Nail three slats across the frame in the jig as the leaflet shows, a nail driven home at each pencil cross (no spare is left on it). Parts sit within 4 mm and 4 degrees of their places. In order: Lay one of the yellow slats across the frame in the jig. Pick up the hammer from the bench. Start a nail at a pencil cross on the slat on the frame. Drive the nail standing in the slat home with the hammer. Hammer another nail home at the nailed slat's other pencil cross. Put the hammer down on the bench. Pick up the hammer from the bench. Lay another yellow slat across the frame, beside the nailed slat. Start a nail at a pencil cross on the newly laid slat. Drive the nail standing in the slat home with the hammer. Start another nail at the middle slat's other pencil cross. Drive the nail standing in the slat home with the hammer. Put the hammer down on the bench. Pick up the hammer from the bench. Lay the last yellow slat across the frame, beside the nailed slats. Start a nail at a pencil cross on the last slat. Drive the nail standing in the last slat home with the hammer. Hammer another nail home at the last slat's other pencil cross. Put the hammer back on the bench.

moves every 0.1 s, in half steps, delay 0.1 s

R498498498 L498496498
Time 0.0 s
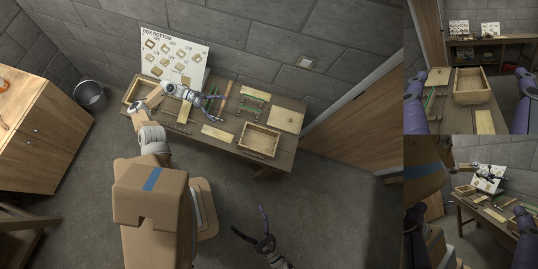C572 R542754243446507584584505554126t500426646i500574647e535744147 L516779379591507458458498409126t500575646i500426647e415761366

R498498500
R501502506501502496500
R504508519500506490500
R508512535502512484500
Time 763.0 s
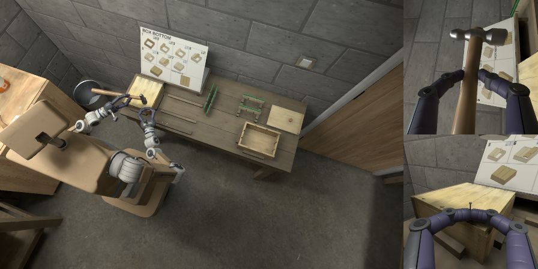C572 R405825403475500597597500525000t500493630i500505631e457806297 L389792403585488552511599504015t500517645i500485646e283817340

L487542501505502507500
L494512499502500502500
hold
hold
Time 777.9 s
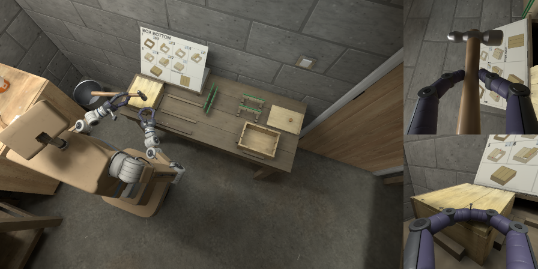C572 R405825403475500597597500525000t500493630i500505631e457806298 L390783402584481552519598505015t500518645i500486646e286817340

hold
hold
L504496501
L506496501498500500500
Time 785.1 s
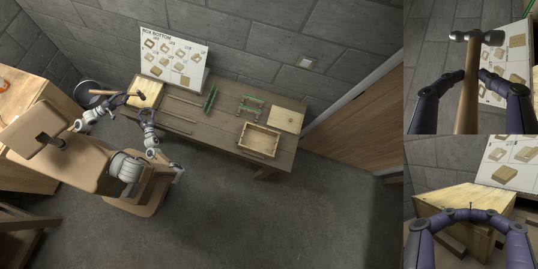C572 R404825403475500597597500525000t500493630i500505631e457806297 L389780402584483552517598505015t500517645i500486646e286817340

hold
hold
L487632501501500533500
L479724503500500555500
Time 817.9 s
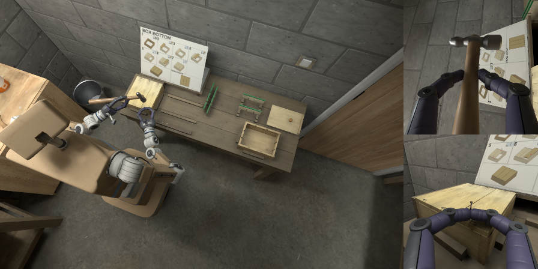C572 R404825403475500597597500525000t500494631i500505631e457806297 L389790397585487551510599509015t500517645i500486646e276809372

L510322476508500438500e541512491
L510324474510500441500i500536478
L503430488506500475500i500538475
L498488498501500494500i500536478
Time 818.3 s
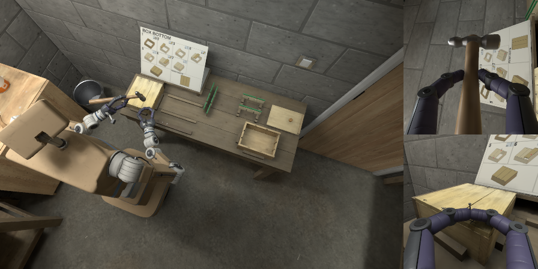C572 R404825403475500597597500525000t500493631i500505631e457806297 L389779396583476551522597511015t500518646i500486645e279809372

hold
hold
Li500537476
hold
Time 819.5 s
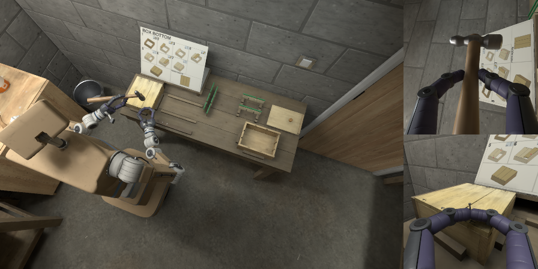C572 R404825403475500597597500525000t500493631i500505631e457806297 L388779397582477552521597510015t500517645i500485646e279809372

L490550506498500518500i500536478e485494511
L506328481508500440500e536508496
R501498496 L509324477508500440500
L501424488i500539475
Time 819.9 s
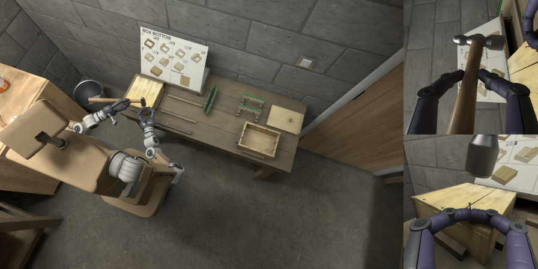C572 R404825404475500597597500525000t500493631i500505631e457806297 L388788398585487552509599509015t500517645i500485646e277809373

L497488497501500494500
hold
hold
hold
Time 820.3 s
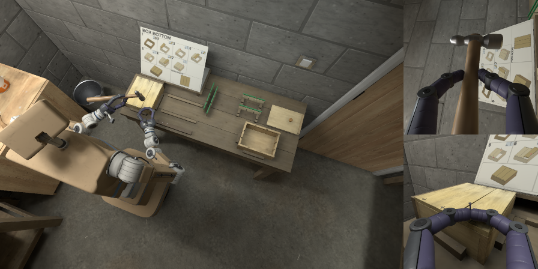C572 R404825403475500597597500525000t500494631i500506631e457806297 L388779397583477552521597510015t500517645i500485646e279809372

hold
hold
L500496498501500494500
R500500498t500501499i500496497 L502494498502500490500
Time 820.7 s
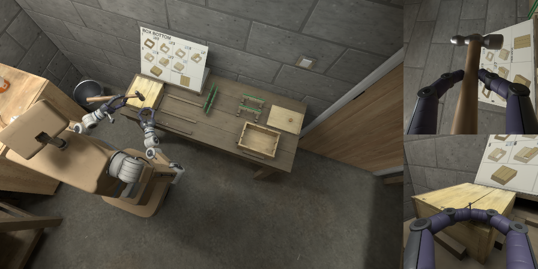C572 R404825403475500597597500525000t500494631i500505631e457806297 L388779397583477551520597510015t500517645i500485646e279809372

hold
hold
L498496498
hold
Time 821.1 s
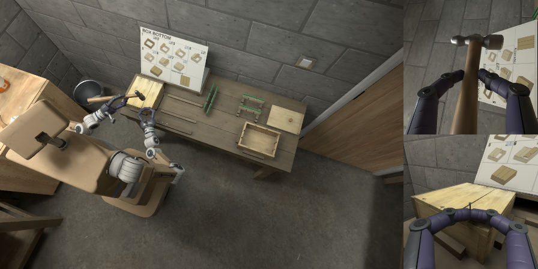C572 R405825403475500597597500525000t500493630i500505631e457806297 L389779397582474551524596511015t500517645i500485646e279810372

L498518500501500506500
L491632514495502548500
L484712523489500575500e451482517
L493540505497500514500e490494508
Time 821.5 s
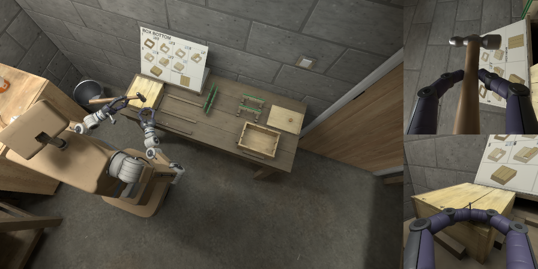C572 R405825403475500597597500525000t500493630i500505631e457806297 L388791398585487551509599510015t500517645i500486646e275809372

L511322480508500438500e542512495
R500498498e502498509 L509322477508500440500i500537477
L500424490504500472500
hold
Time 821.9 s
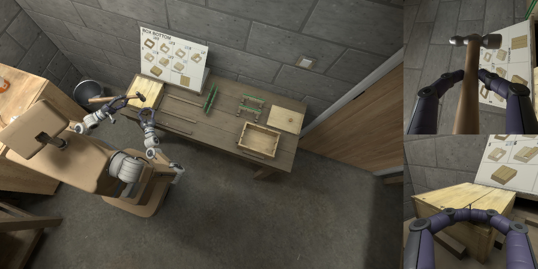C572 R404825403475500597597500525000t500493630i500505631e457806297 L389780396583476551522597510015t500518646i500486645e279809372

L498496500
L498496498
hold
hold
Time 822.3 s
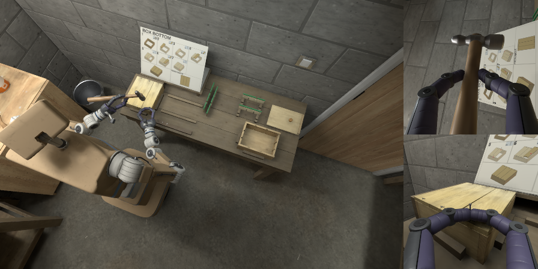C572 R405825403475500597597500525000t500493630i500505631e457806298 L389778396582473551524596511015t500517645i500485646e279809372

L498496500499500496500
L498498502
L498498502499500496500
L498496500
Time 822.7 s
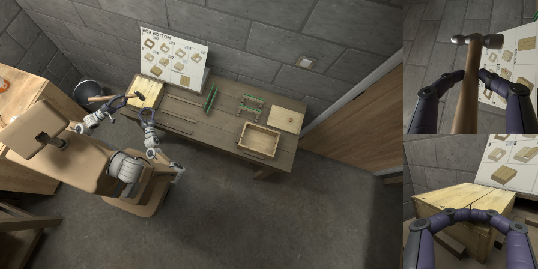C572 R405825403475500597597500525000t500493630i500505631e457806298 L388779397582473551526596511015t500517645i500485646e279809372

R498500498
hold
L496518501501500506500
L491632514495500548500
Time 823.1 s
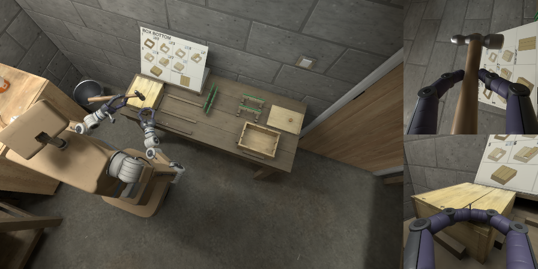C572 R405825403475500597597500525000t500493630i500505631e457806298 L388779397582472551526596510015t500517645i500485646e279809372

L484712523491500576500e451484516
L493546505498500516500e488494508
L509326479508500440500i500538475e542510495
L511322478506500440500
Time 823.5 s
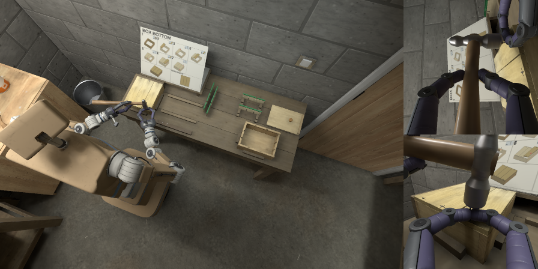C572 R404825403475500597597500525000t500493630i500505631e457806298 L387802400586496551500600508015t500517645i500485646e273808373

R500498498 L503422488502500472500
L497488497
hold
hold
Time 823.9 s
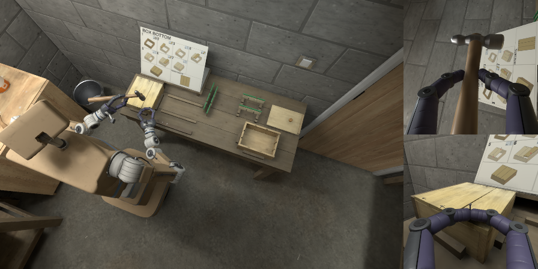C572 R405825403475500597597500525000t500493630i500505631e457806298 L388779397582472551526596510015t500517646i500486646e279809372

hold
Rt500501500
Ri500499499
Rt500499500i500501500
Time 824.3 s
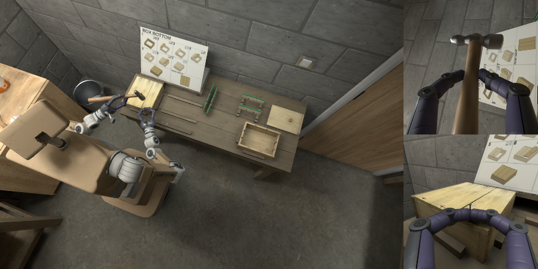C572 R405825403475500597597500525000t500493630i500505631e457806298 L388779397582472551526596510015t500517646i500486646e279809372

Rt500496500i500504500
Rt500494500i500506500
Rt500492500i500510500
hold
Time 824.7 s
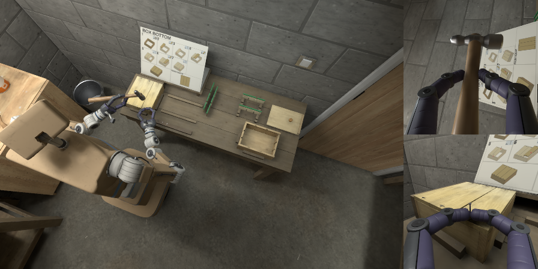C572 R405826403475500597597500525002t500490630i500508631e457806298 L388779397582472551526596510015t500517646i500486646e279809372

Ri500505500
hold
hold
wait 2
R501496486
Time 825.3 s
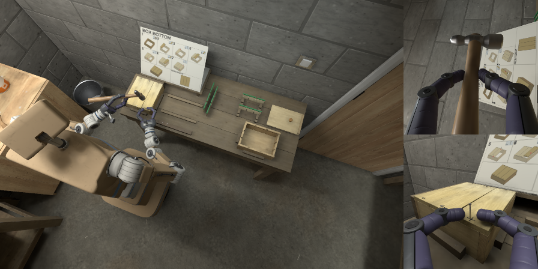C572 R405826403475500597597500525015t500484630i500516631e457806298 L388779397582472551526596510015t500517646i500486646e279809372

R506492475
R509488469498496500500
R513486468495492497500
R520480468491486496500
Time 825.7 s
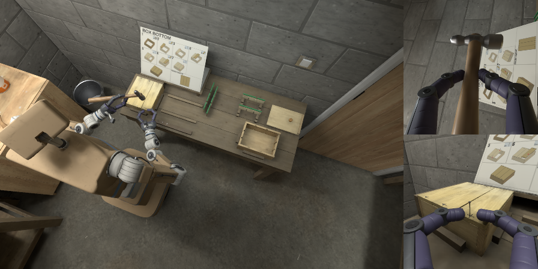C572 R406824399474501597597500526015t500484630i500516631e460804294 L388779397582472551526596510015t500517646i500486646e279809372

R526472469485480494500
R528468469483476492500
R528468469481474492500
R528468469481476492500
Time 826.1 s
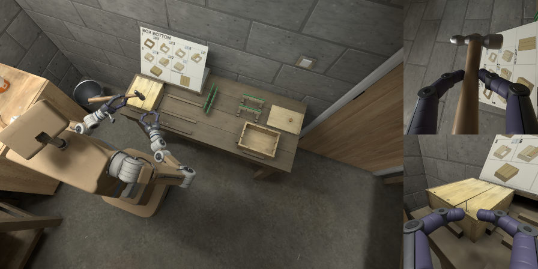C572 R411820392462512592592499538015t500484630i500516631e474792290 L388779397582472551526596510015t500517646i500486646e279809372

R525470471483478492500
R515480481491486496500
R503490495496494499500
R498496500
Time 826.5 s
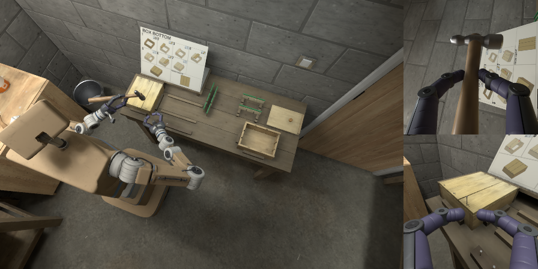C572 R416815387450524584586500551015t500484630i500516631e484777287 L388779397582472551526596510015t500517646i500486646e279809372

hold
R497502503t500494500i500505500
R489518520493506494500t500493500i500506500
R479534538484512490500i500506500
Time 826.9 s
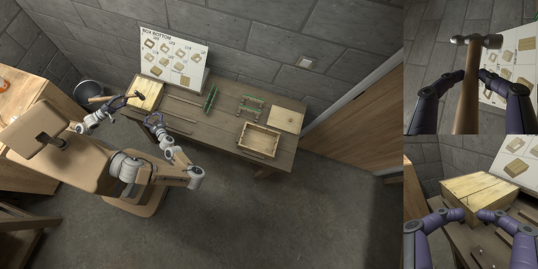C572 R416815387450524583586500552017t500483630i500516631e484777288 L388779397582472551526596510015t500517646i500486646e279809372

R475542548478514489500
R475542546478514489500e475532564
R480532532485510493500e478522550
R485520521493506496500e484514533
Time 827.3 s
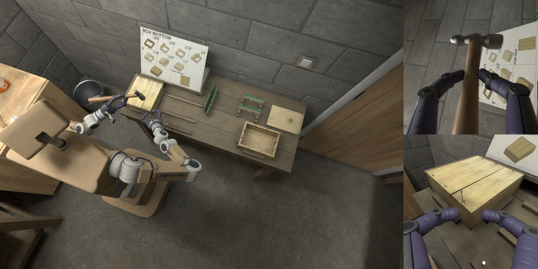C572 R412825396460539583590500544028t500477630i500522631e479784299 L388779397582472551526596510015t500517646i500486646e279809372

R491514514
R493510513
R494504507
hold
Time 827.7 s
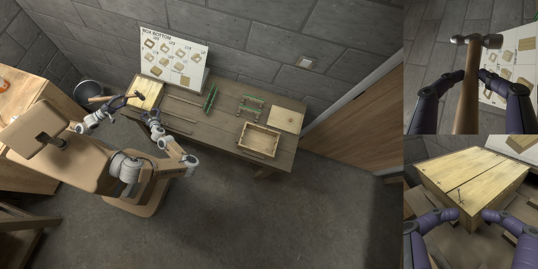C572 R410829401463542583591500541029t500477630i500522631e476787304 L388779397582472551526596510015t500517646i500486646e279809372

hold
hold
R498496502
R497498503
R497498505
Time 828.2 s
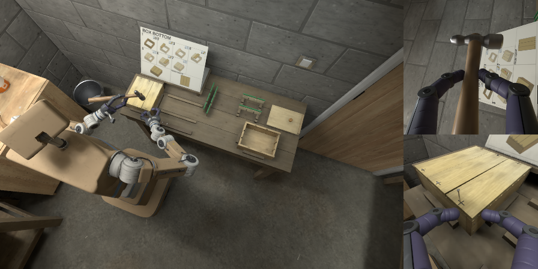C572 R410829401463542583591500541029t500477630i500522631e476788304 L388779397582472551526596510015t500517646i500486646e279809372

R495496505
hold
hold
Rt500501500
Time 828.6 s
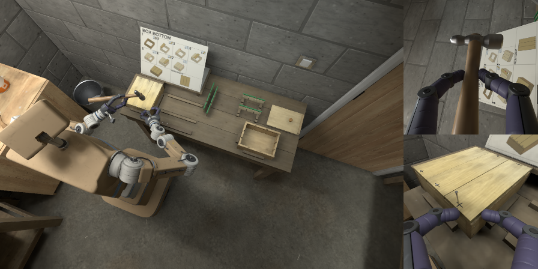C572 R409829402463542583591500541029t500477630i500522631e475788305 L388779397582472551526596510015t500517646i500486646e279809372

hold
L496498501
L484506515498500498500
L471516530496502499500
R498498500t500501499 L462520539494502499500i500537477
L463518537494502499500
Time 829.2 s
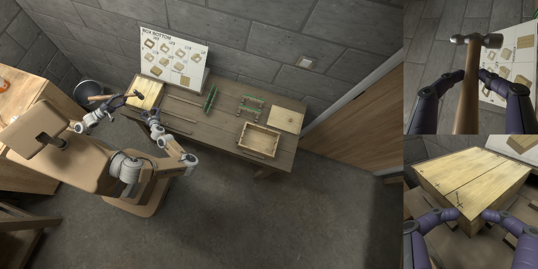C572 R409829402463542583591500541029t500477630i500522631e476788305 L385781400582473551526596509015t500517646i500486646e275808374

Ri500499499 L477510519
L490500506
hold
hold
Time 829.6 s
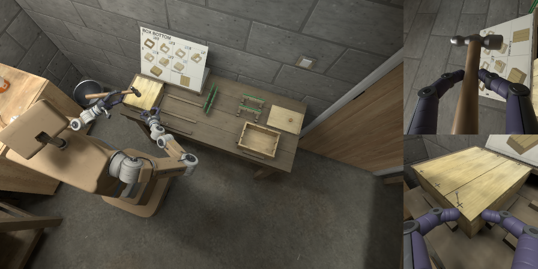C572 R409829402463542583591500541028t500478630i500522630e476788305 L380784405582475551526596506015t500517645i500485646e268805376

hold
hold
hold
L501518494499500504500
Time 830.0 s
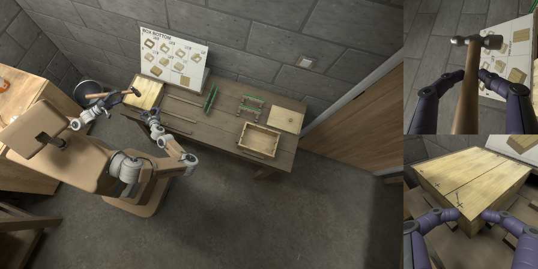C572 R409829402463542583591500541028t500478630i500522630e476788305 L380784405582475551526596506015t500517645i500485646e268805376

Rt500500501i500500501 L515624471497500532500e505514479
L525698452495500550500e513524462
L503540486500500510500e504506493
L478336534505500460500i500539475e493478537
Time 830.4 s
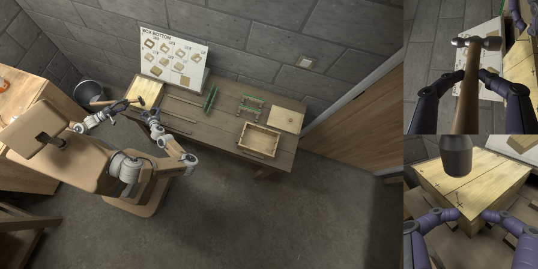C572 R409829402463542583591500541028t500477630i500522631e476788305 L384808400586493551506600504015t500516645i500484646e269808371

L477334536503500460500i500536477
L491446510501500486500
Rt500501500 L513616472498500528500
L523694452495500548500e511526460
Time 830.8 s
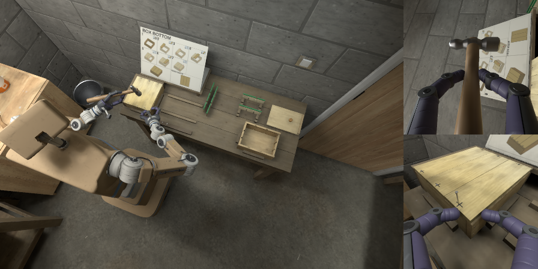C572 R409829402462542583591500541029t500477630i500522631e476788305 L381789405583479551522597506015t500517645i500485646e269806374

L503540486498500510500e503504495
L480336534505500460500i500539475e493476537
Rt500500499 L477332536505500458500i500536478
L490456506501500488500i500538476
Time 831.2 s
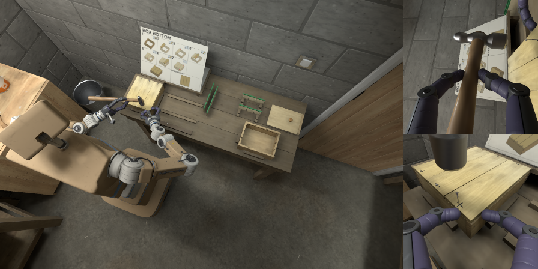C572 R409829402463542583591500541028t500478630i500522631e476788305 L382792404584481551519598505015t500517645i500485646e269806375

Ri500500499 L513614472498500528500
L525696452495500548500e511526461
Rt500501500 L503538486500500508500e503504497
L478338534505500460500e491476539
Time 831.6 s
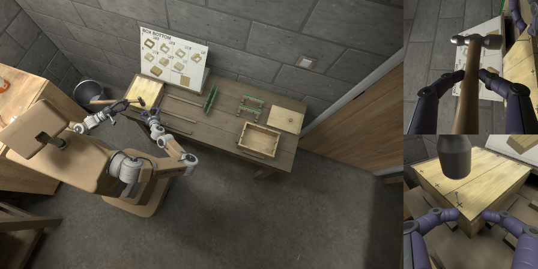C572 R409829402463542583591500541028t500477630i500522630e475788305 L384808400586493551506600504015t500517645i500484646e270808371

L477334536505500460500i500536478e493476539
Rt500500501 L489432512i500538476e499492514
L496486499501500496500
hold
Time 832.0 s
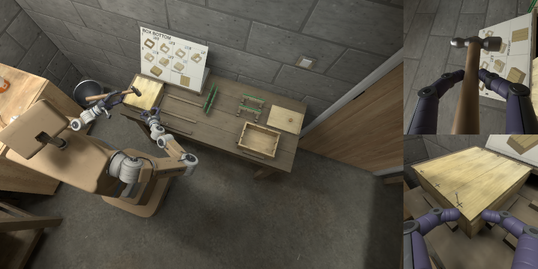C572 R409829402462542583591500541028t500478629i500522630e476788305 L380785405582475551525597506015t500517645i500485646e269805376

hold
hold
L499498506497500493500
Rt500499500 L500500510496502489500
